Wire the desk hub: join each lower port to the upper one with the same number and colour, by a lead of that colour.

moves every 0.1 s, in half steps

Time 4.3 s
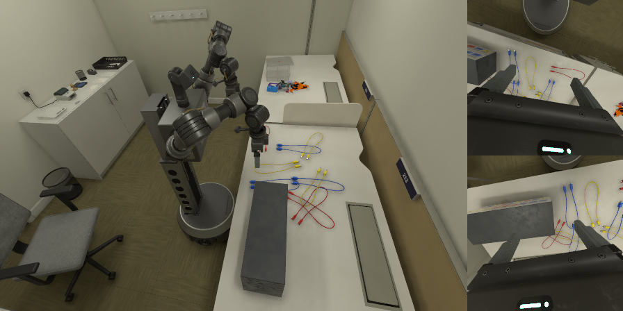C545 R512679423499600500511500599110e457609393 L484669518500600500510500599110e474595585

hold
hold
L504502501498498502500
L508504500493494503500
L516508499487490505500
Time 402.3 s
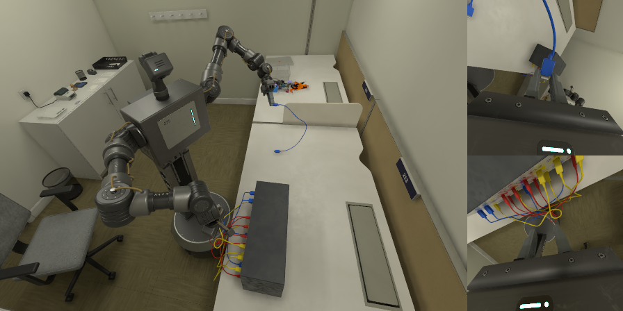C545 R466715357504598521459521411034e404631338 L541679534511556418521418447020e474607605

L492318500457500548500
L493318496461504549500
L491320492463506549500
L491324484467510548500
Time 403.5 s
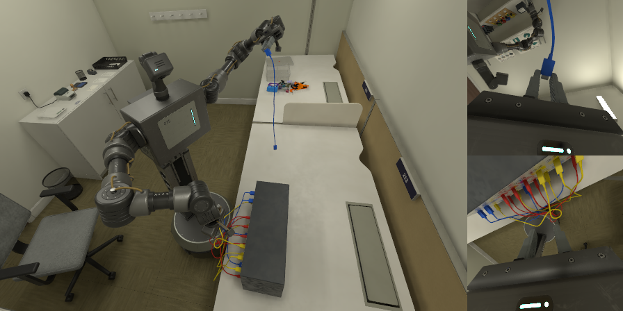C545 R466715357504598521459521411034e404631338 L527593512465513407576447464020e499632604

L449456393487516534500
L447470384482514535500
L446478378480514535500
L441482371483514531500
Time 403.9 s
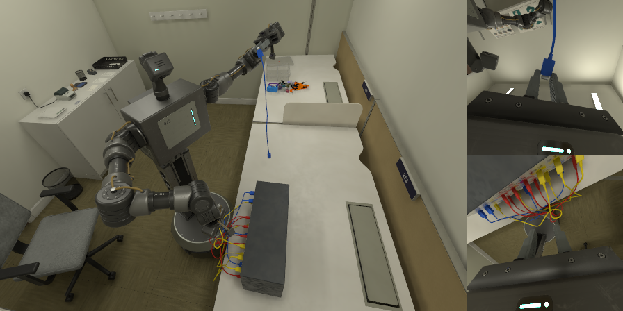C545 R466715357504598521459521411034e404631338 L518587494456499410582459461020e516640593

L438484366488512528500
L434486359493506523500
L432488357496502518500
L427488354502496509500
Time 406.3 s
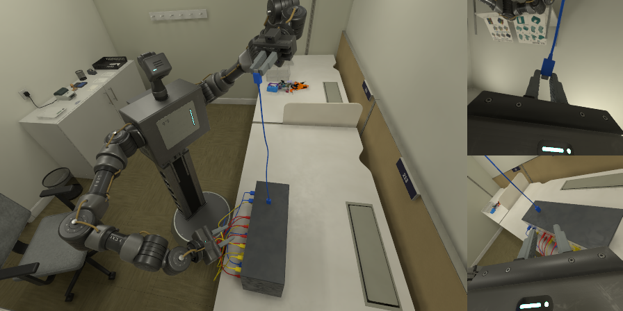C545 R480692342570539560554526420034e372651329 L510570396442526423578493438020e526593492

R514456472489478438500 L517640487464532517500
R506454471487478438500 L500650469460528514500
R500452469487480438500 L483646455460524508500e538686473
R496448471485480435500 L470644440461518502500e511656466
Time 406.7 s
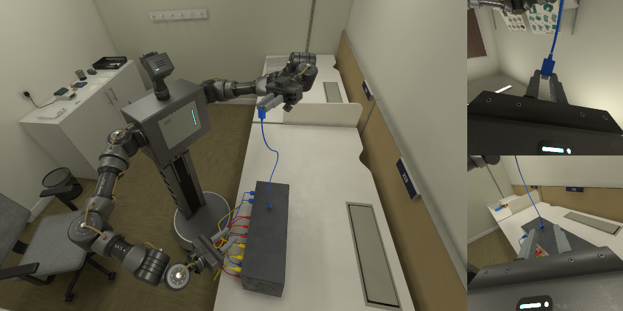C545 R483683336572516568569493428034e374657330 L512597391427502432566482428020e541631489

R498448473487480436500 L469640432462512498500e494630462
R503446478487480436500 L469638426462506496500
R506448481489480438500 L467638424463502492500
R508450491491482439500 L463640423463500490500
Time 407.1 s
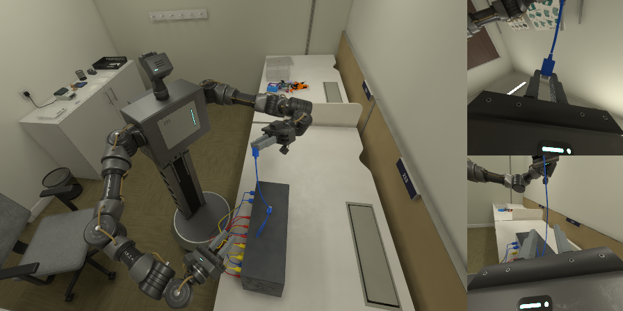C545 R483673331564493577568457440034e384663332 L506624377422488438561462431020e539654480

R511456506494484443500 L461638422463498490500
R522468533496488462500 L462630427467498491500
R534476554498494481500 L467614434471496492500
R535482558 L474588449479496492500
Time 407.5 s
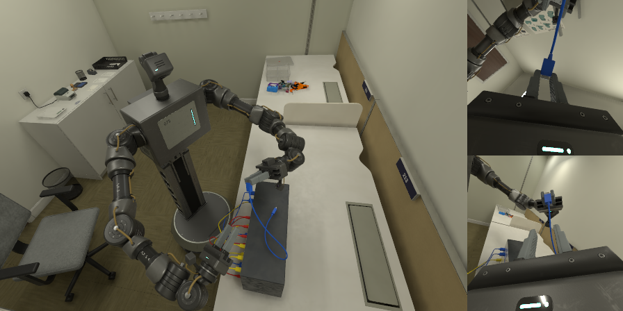C545 R486667334554481582558438447034e394668335 L500646364422480441559445441020e530667469

R528486549 L479564465485496493500
R515492528 L488532481
R506496511
hold
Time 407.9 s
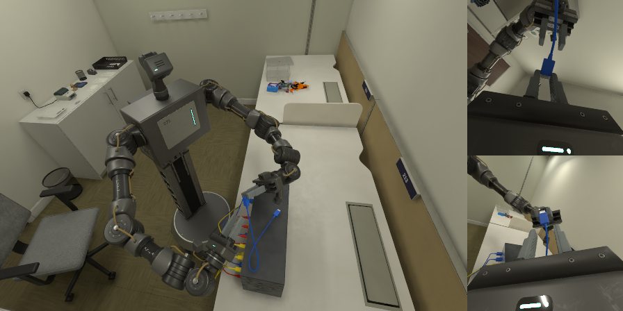C545 R490665342554480582557438447034e394668335 L496657357422477441558438447020e526670465

hold
hold
hold
hold
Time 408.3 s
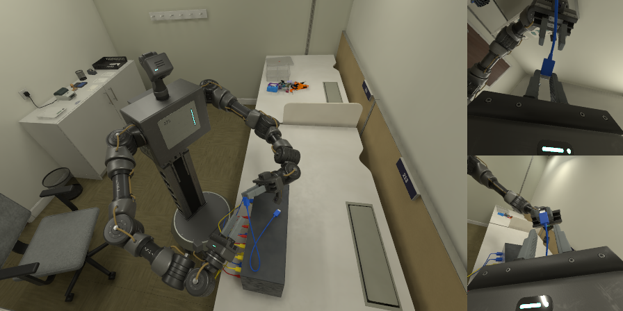C545 R490665342554480582558438447034e394668335 L496657357422477441558438447020e526670465

L502498502
hold
hold
hold
R513500515508492493500
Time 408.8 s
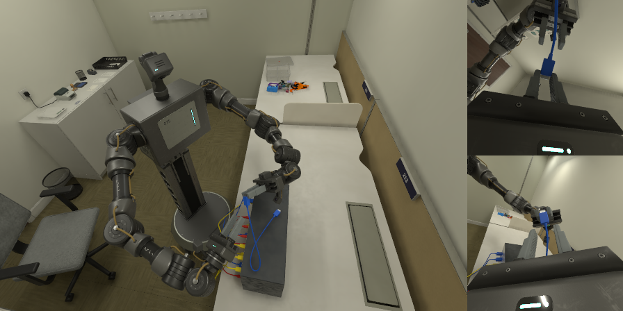C545 R490665342554480582558438447034e394668335 L496657358422477441558438447020e526670465

R528500531515484487500
R541502548520478484500
R542498552520480484500
R534492552515486489500
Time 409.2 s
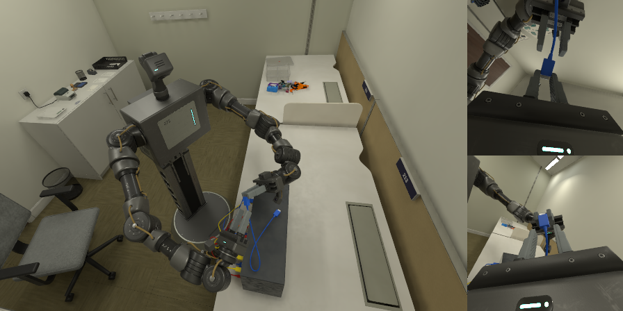C545 R496665348543468584558438447034e407675342 L496657358422478441558438447020e526670465

R521486543
R509488524
hold
R500500500500500500500
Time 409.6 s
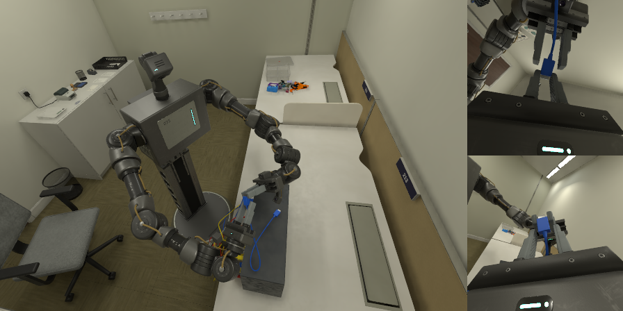C545 R499663355538463584558438447034e410676344 L496657358422478441558438447020e526670465

R502500500
hold
hold
R498500502500500500466
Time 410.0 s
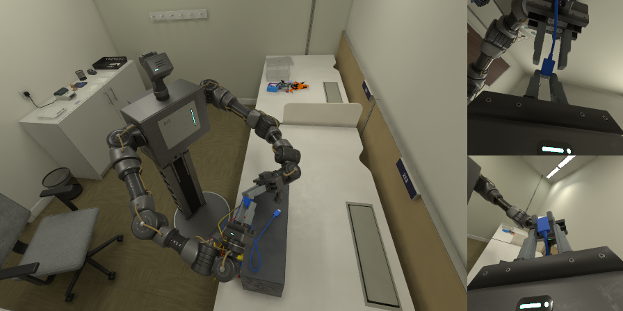C545 R500663355538463585558439447034e410676344 L497657358422477441558438447020e526670465

L498500500
R500500500
hold
L500500500498500500500
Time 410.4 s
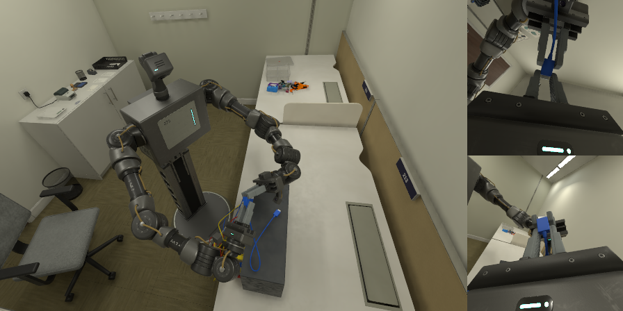C545 R500663355538463585558439447020e410676344 L496657358422477441558438447020e526670465

hold
hold
L500500500500500500515
hold
hold
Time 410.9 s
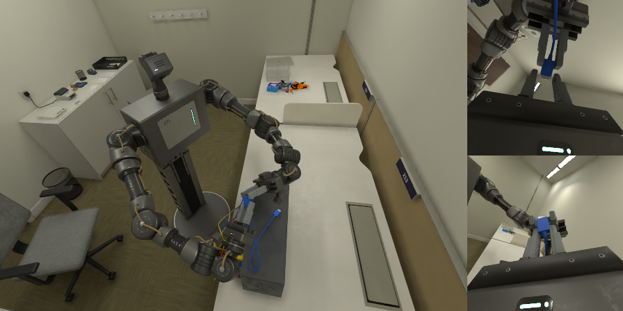C545 R500663355538463585558438447020e410676344 L496657358422477442558438447035e526670465

hold
L503500505
L519504516
L538512533498498498500
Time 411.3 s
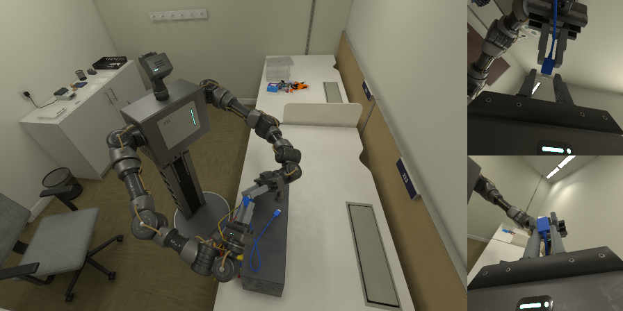C545 R500663355538463585558439447020e410676344 L497658358422477442558438447035e527670466

L541528550495490483500
L527544565493482464500
L507558575490478449500
L492566578490478441500
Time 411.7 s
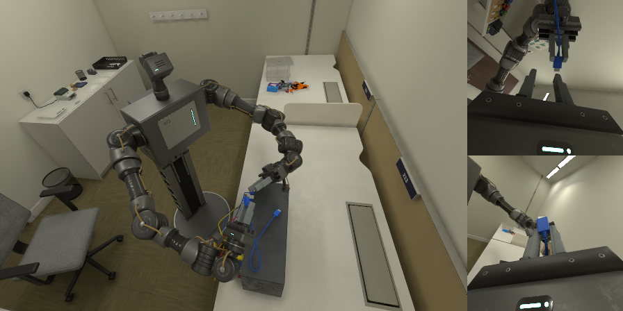C545 R500663355538463585558439447020e410676344 L503665369425490435549426455035e535672481

L487568573489482434500
L492566566490486430500
L500562557491492427500
L509558553493496427500e528440553
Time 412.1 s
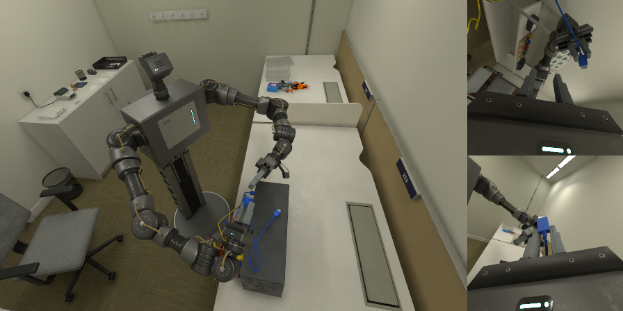C545 R500663355538463585558439447020e410676344 L501678382434517427515408464035e543668499

L517550546495504427500e521432537
L524546542497508426500e515430524
L529542535499514426500e510428508
L533540529501520427500e505424497
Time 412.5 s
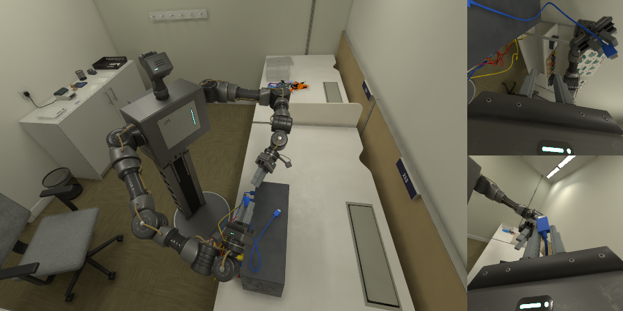C545 R500663355538463585558439447020e410676344 L506688391448548429463413468035e546655504

L536536524503526429500e501426484
L539530518504530433500e497426477
L542528515507536436500
L544528513509538437500
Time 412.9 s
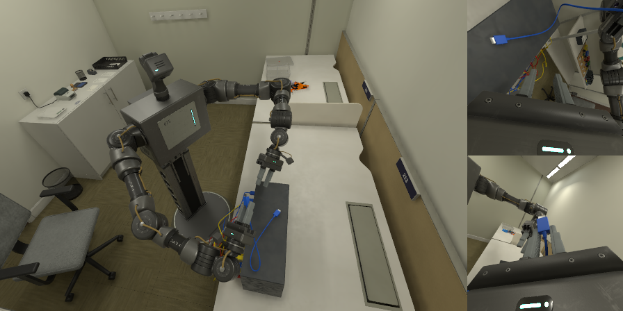C545 R500663355538463585558439447020e410677344 L514694395461570441423439479035e546641500

L545524510511542439500
L545526510512546441500
L542522505516550446500
L542524503517552448500
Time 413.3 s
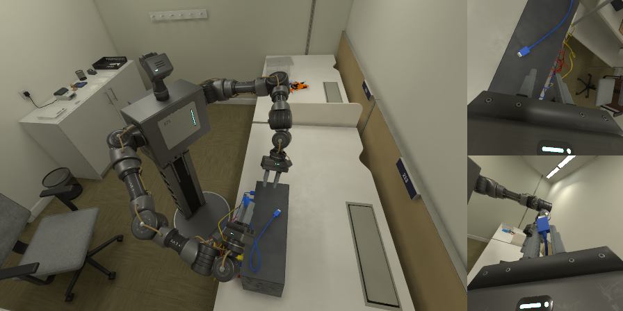C545 R500663355538463585558439447020e410677344 L523699397475587457404474503035e541629490

L537524500518554453500
L531528500519554457500
L519538496518546465500
L510550492514534474500
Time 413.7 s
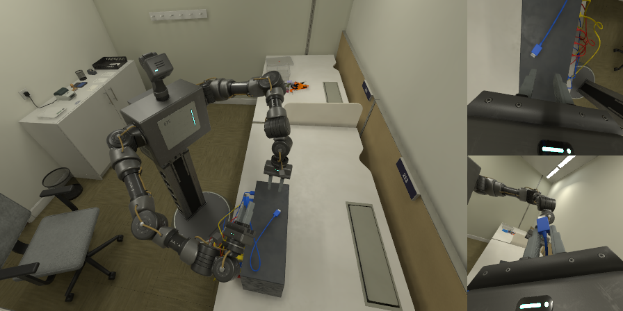C545 R500663355538463585558439447020e410677344 L528704396487595473405495531035e533622476

L500558490507520487500
L496556489
L497538493
hold
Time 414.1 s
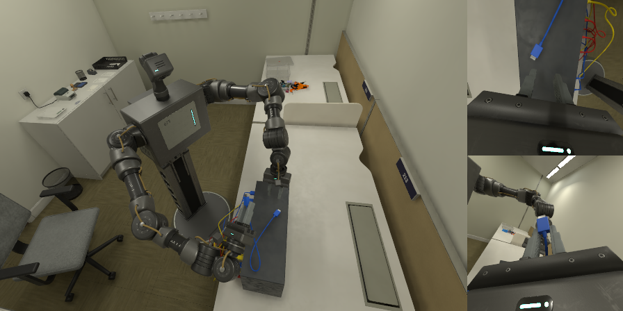C545 R500663355538463585558439447020e410677344 L528714394490597477408500539035e530626470

hold
hold
hold
L510500492498510500500
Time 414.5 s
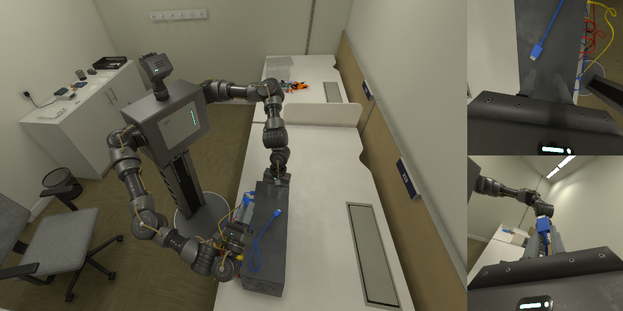C545 R500663355538463585558439447020e410677344 L528714394490597477408500539035e530626470

L520500484496522501500
L534502475491536504500
L539506471489544506500
L527526471489538506500
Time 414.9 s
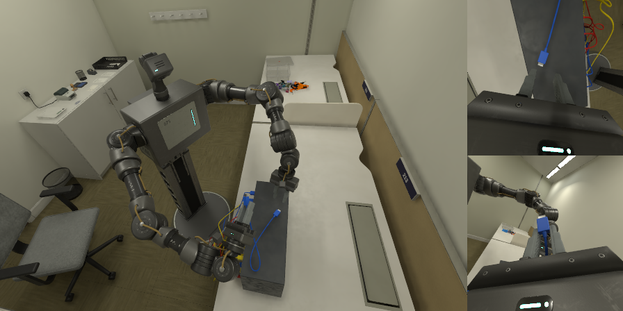C545 R500663355538463585558439447020e410677344 L534715389482595475420500560035e529629467

L507548475493526505500
L492562480497514503500
L488560481
L487554485
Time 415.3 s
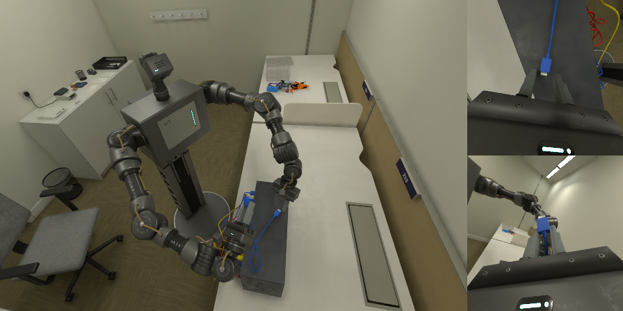C545 R500663355538463585558439447020e410677344 L533726385477594475426500567035e525637461

L490546488
L493526494
L497510497
hold
hold
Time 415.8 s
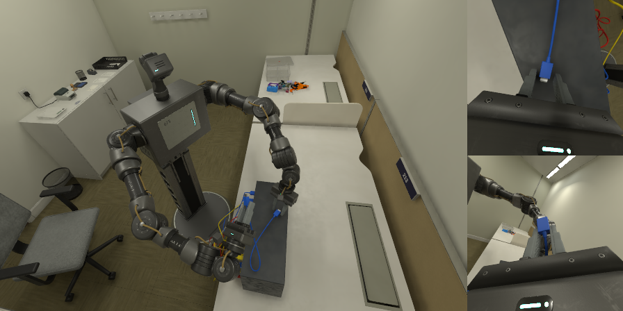C545 R500663355538463585558439447020e410677344 L532731384477594475426500567035e524642458

hold
L500500500500500500465
hold
hold
hold
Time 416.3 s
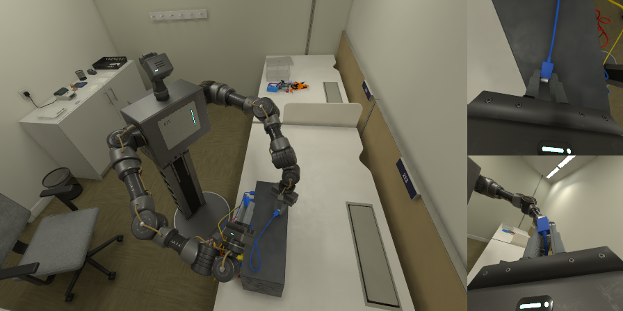C545 R500663355538463585558439447020e410677344 L532731384477594475426500567020e524642458

hold
hold
L500486500
L500460500
L500432502500498502500
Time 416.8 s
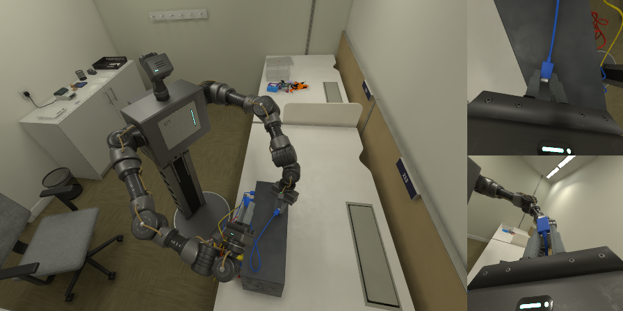C545 R500663355538463585558439447020e410677344 L532728384477594475426500567020e524640459

L497412503499496504500
L492422527499490514500
L484452566500480529500
L480486604500474539500
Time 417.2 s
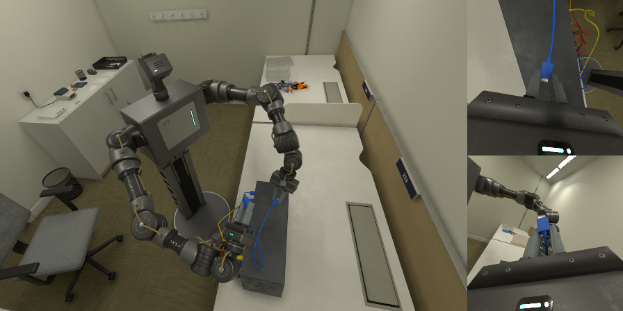C545 R499663354538462584558439446020e410677344 L530714391469591472420491560020e530632467

L475506626500472541500
R501494506503500507500 L474516633502476539500
R491486506506500520500 L469522635503478535500
R480482508511500537500 L466524632505480534500e543540644
